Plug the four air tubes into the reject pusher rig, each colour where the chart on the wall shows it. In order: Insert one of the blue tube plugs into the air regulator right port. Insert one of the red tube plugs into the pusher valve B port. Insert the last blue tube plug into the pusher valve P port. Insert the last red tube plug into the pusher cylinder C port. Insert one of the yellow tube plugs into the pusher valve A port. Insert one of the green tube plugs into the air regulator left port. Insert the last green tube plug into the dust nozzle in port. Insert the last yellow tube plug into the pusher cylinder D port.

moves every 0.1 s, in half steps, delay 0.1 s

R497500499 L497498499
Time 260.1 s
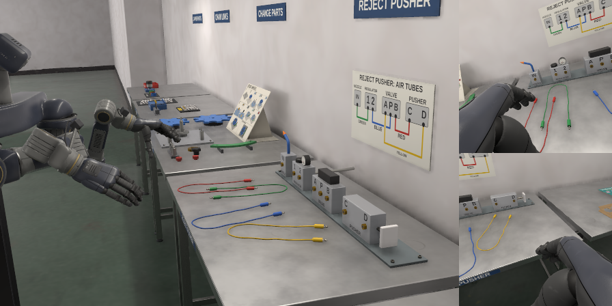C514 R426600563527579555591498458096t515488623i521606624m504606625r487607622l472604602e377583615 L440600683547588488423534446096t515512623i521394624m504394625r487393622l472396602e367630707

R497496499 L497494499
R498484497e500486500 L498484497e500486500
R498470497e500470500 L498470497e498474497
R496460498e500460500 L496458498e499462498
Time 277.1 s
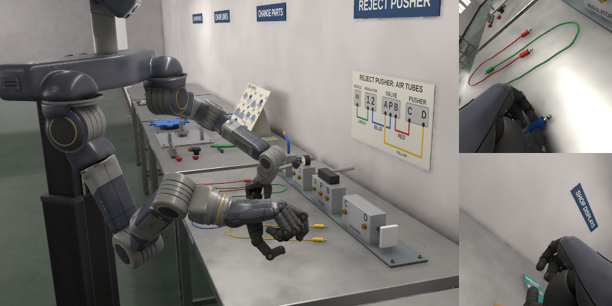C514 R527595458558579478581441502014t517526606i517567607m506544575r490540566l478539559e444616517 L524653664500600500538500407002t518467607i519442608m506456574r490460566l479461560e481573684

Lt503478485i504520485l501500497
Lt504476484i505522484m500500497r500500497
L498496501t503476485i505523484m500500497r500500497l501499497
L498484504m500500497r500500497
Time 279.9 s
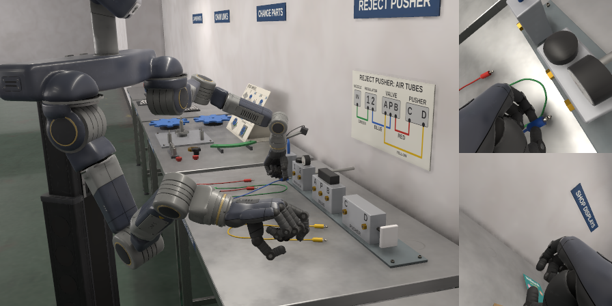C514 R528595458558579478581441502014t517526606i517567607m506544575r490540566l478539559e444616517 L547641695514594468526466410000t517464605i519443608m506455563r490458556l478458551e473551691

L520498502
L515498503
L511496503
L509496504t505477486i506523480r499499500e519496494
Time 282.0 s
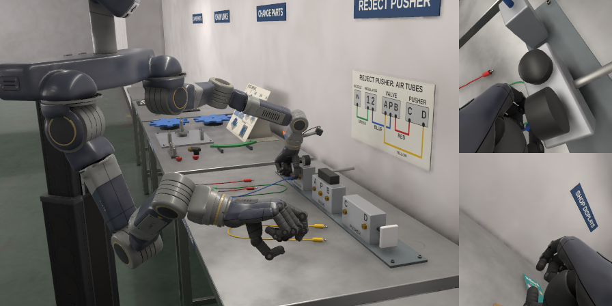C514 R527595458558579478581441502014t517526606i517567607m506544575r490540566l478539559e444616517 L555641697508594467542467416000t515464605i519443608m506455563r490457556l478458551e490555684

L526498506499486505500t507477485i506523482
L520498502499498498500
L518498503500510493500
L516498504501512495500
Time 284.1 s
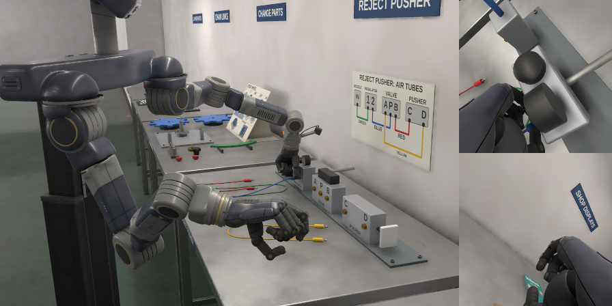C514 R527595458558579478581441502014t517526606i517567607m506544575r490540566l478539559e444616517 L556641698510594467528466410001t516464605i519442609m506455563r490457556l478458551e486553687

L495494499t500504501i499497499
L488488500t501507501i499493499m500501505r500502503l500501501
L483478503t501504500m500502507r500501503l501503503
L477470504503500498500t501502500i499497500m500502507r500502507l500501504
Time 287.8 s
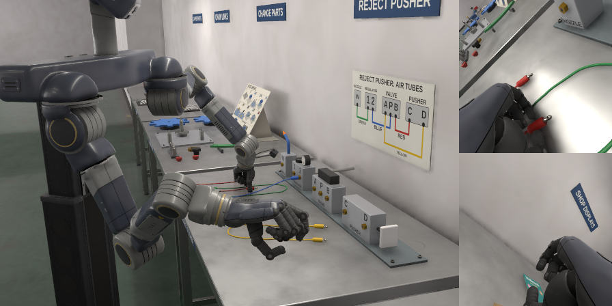C514 R527595458558579478581441502014t517526606i517567607m506544575r490540566l478539559e444617517 L514653710500600501508501400006t518468606i518437607m506457574r490460566l479461559e465545693

Li501505500
hold
Li500504500
Lt501492496i501508496m500500499r500500499l500500499
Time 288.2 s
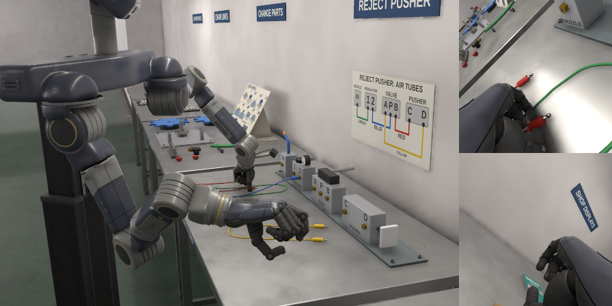C514 R527595458558579478581441502014t517526606i517567607m506544575r490540566l478539559e444617517 L514653710500600501508501400003t518466606i519441608m506457574r490460566l479461559e465545693

Lt502482489i503517489m500500497r500500497l500500497
Lt504475483i506523483
Li505522484m500500497r500500497
Lm500500497r500500497l501499498
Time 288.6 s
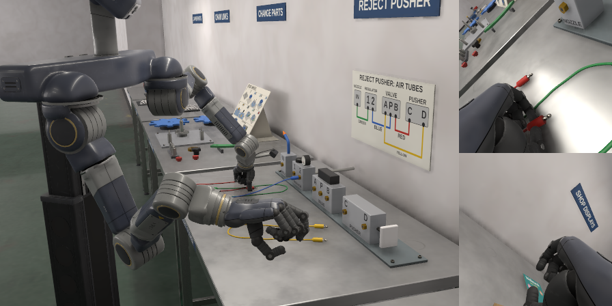C514 R527595458558579478581441502014t517526606i517567607m506544575r490540566l478539559e444617517 L514653710500600501508501400000t518463604i519443606m506457571r490460563l478461557e465545693

Lt503477486m500500497l501499498
Li505523484m500500497r500500497l501499498
Lt503477485m500500497r500499497l500500498
hold
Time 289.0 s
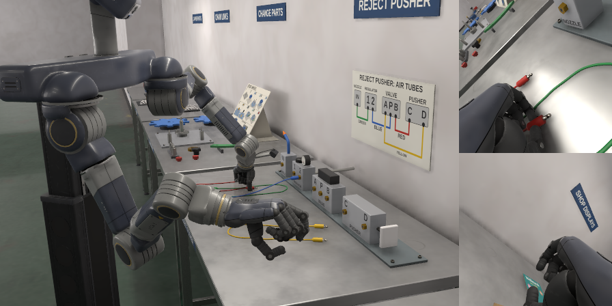C514 R527595458558579478581441502014t517526606i517567607m506544575r490540566l478539559e444617517 L514653710500600501508501400000t517463605i519442607m506456568r490460561l479460555e465545693

Lt504477484m500500497r500499497l500500498
hold
hold
L499484491m500499498r500499499l500499499
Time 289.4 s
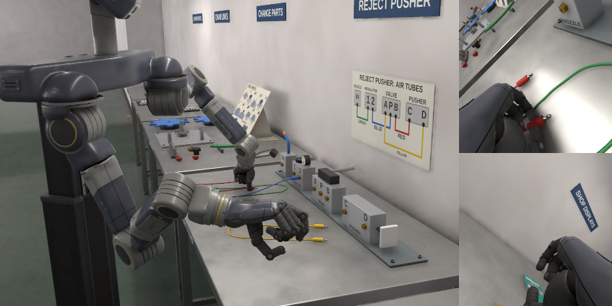C514 R527595458558579478581441502014t517526606i517567607m506544575r490540566l478539559e444617517 L514653710500600501508501400000t517462604i519442607m506456564r490459557l478460552e465545693

L505468481497500499500
L513456463494500494500i505524482m500499499r500499499l500499499
L519452441490498490500e495468499
L528454420483498487500e501472497
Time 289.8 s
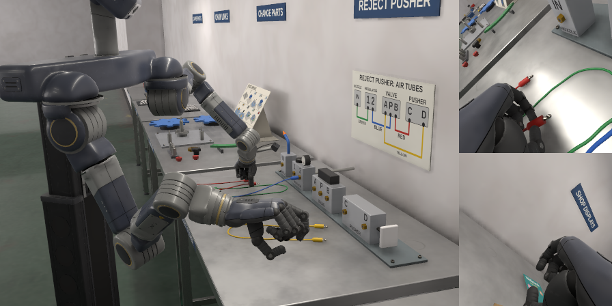C514 R528595459558579478581441502014t517526606i517567607m506544575r490540566l478539559e444617517 L517646703503600498508497400000t517462605i519442607m506455563r490458556l478458551e464541693

L536460406480498486500e505484497
L540468396480498486500e512498497
L543474394480498486500e526504497
L543480394480498486500
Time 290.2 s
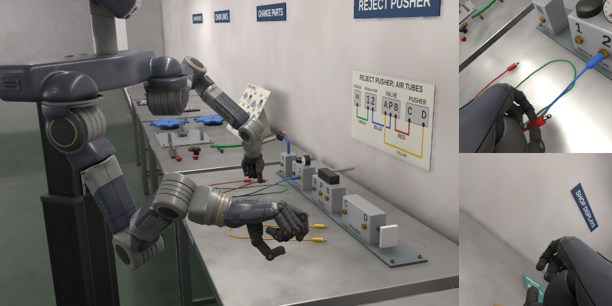C514 R527595458558579478581441502014t517526606i517567607m506544575r490540566l478539559e444617517 L525638681514598484509482402000t517462605i519442607m506455563r490458556l478458551e465537692

L543486394480498486500
L544490396480498486500e538528494
L547494397480498486500e547532489
L551500399479496484500e549542486
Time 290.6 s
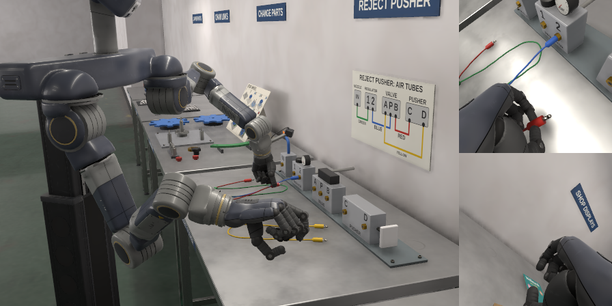C514 R527595458558579478581441502014t517526606i517567607m506544575r490540566l478539559e444616517 L536635657524592470508467406000t517462605i519442607m506455563r490458556l478458551e473541691

L551506404479496484500e545544486
L550514418480498486500e541546483
L547520436480500486500
L536522463484500488500e507552492
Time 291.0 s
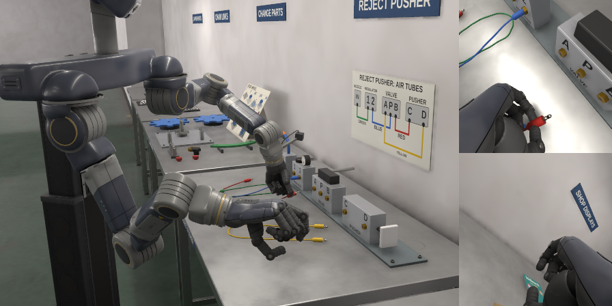C514 R528595458557579478581441502014t517526606i517567607m506544575r490540566l478539559e444616517 L548637637535583457506452412000t517462605i519442607m506455563r490458556l478458551e484551688

L525520483489498493500e491556496
L511512496495498496500
hold
hold
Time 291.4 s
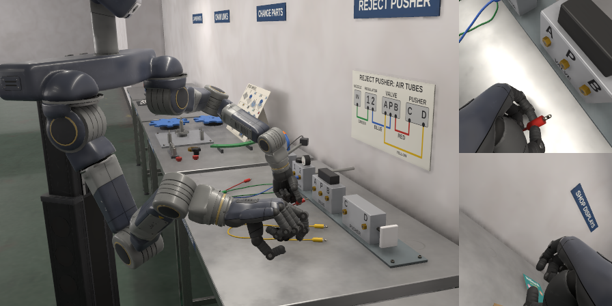C514 R527595458558579478581441502014t517526606i517567607m506544575r490540566l478539559e444616517 L554641633539578452504446416000t517462605i519442607m506455563r490458556l478458551e484561686

hold
L507498500497500506500
L518496503494498513500
L524496505492496518500
L524496505492496523500
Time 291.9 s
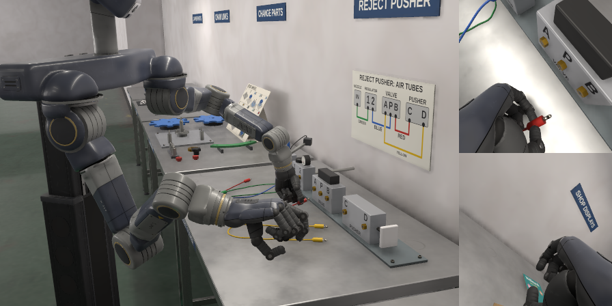C514 R527595458558579478581441502014t517526606i517567607m506544575r490540566l478539559e444616517 L556641634535579450507444417000t517462605i519442607m506455563r490458556l478458551e486561686

L525496504493494525500
L526496506493494525500
L524496505492496523500
L521498504494496517500
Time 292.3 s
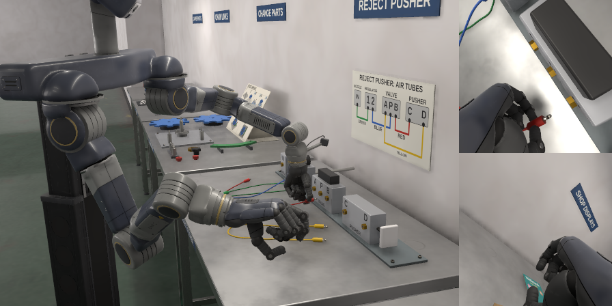C514 R528595458558579478581441502014t517526606i517567607m506544575r490540566l478539559e444616517 L561641635522581447521442421000t517462605i519442607m506455563r490458556l478458551e493560681

L519498505499498510500
L516498504
L514498504
L508498502
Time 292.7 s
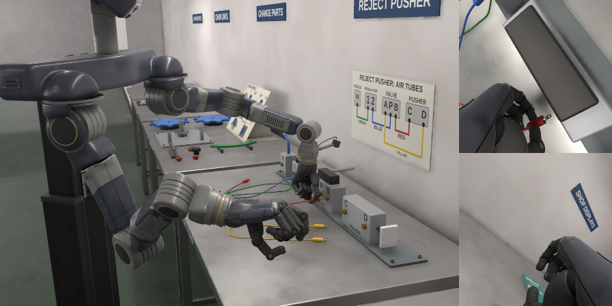C514 R528595458558579478581441502014t517526606i517567607m506544575r490540566l478539559e444616517 L566641636516582445528443423000t517462605i519442607m506455563r490458556l478458551e499561677

L504500500
L502502499
L500502500e505494497
L498502501
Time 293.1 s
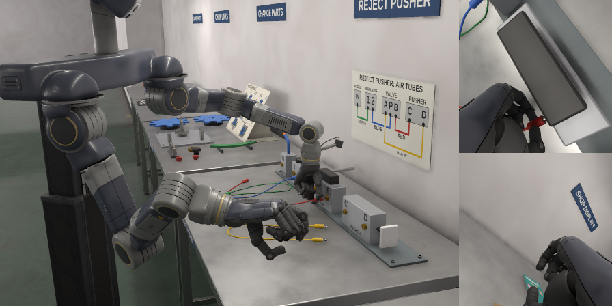C514 R527595458558579478581441502014t517526606i517567607m506544575r490540566l478539559e444616517 L568641636516582445528443423000t517462605i519442607m506455563r490458556l478458551e500561676

L501498502500498500500
L504494500498498501500
L507494500498496504500
L507496500499494505500
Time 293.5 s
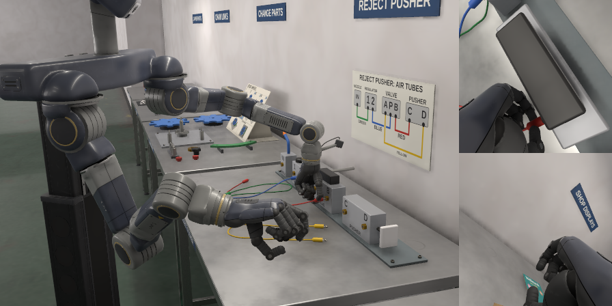C514 R527595458558579478581441502014t517526606i517567607m506544575r490540566l478539559e444616517 L568641637516582445529443423000t516462604i519442607m506455563r490458556l478458551e500561676

hold
hold
hold
L510496501499494503500
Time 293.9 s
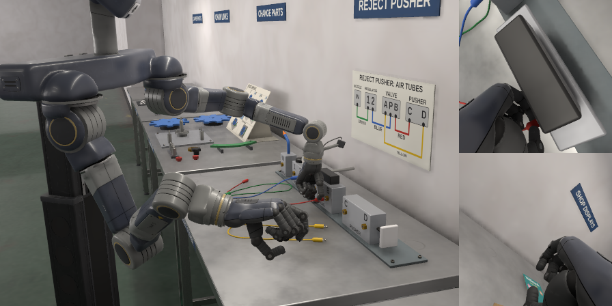C514 R527595458558579478581441502014t517526606i517567607m506544575r490540566l478539559e444616517 L569641637515582445532443425000t516462604i519442608m506455563r490458556l478458551e502561675

L516496504498488508500
L519496505497488511500
L521496504497488511500
L524496505497486511500
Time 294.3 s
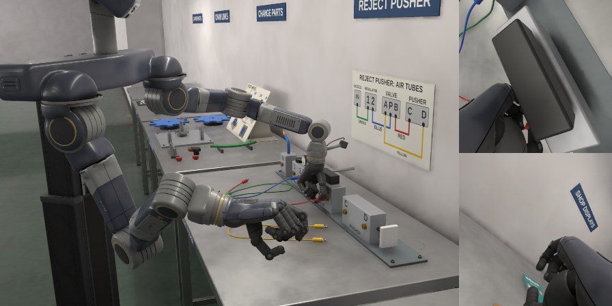C514 R527595458558579478581441502014t517526606i517567607m506544575r490540566l478539559e444616517 L570641637514582444541444428000t514462604i519442608m506455563r490458556l478458551e504561672

L526496506498488508500
L525496507501498497500
L520496507503508489500
L514498504502508492500
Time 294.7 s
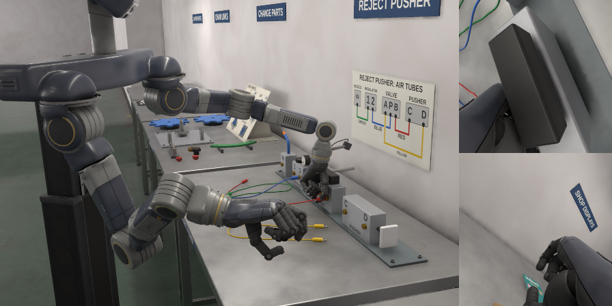C514 R527595458558579478581441502014t517526606i517567607m506544575r490540566l478539559e444616517 L572640637513582444548446431000t511461604i519442608m506455563r490458556l478458551e507562669

hold
hold
hold
L507496500501510490500
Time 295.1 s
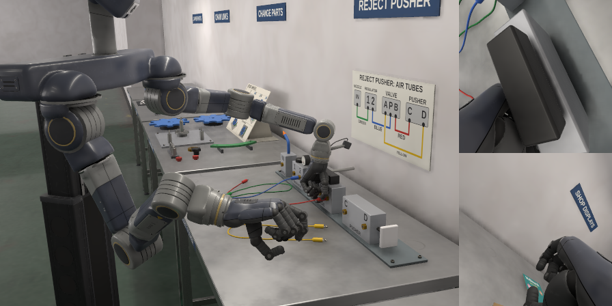C514 R527595458558579478581441502014t517526606i517567607m506544575r490540566l478539559e444616517 L572641637514582445545445430000t511461604i519442608m506455563r490458556l478458551e507562670

L500498500503518485500
L495498499503520482500
L489500497504520484500e480490521
L492500498503514489500
